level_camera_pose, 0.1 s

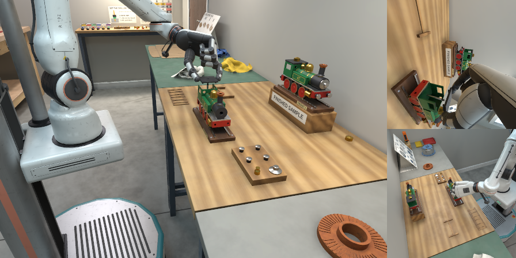R 52 259 854, 19 55 -81, 97 1 23, 35, tips 19 28 176, 22 105 178, 9 64 90, -15 60 80, -31 59 73. Base. Camera 1260, 0 48 88, 100 -1 0
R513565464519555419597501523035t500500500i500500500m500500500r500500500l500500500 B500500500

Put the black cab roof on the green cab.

R513566463519556419597501523020t500506499i500494499m500499501l501500501
